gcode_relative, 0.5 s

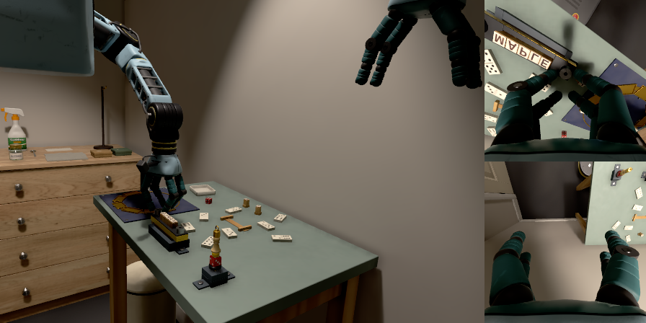R 462 -359 381, 0 0 -100, 0 100 0, 112, tips 19 -66 131, 19 66 131, -19 66 131, -19 -66 131. L 326 150 60, 0 0 -100, -51 86 0, 22, tips 19 19 131, 19 -19 131, -19 -12 129, -19 13 129. Base. Camera 7 -599 343, 58 79 -20, 81 -58 6

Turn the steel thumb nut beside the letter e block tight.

T2 G91 G1 X-9.2 Y7.7 Z11.4 A0.2 B-0.2 C36.4 S22.8
T2 M100 (middle) 0.0 -3.1 1.5
T2 M100 (ring) 0.0 4.1 1.1
